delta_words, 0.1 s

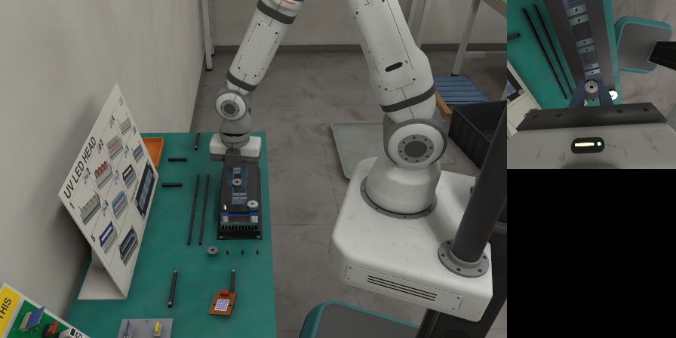R -44 676 825, 0 100 1, 99 0 -15, 23. Base. Camera 1600, 0 61 79, 100 1 0

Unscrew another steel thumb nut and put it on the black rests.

R left 14 near 68 cw 20 close 22 B500500500
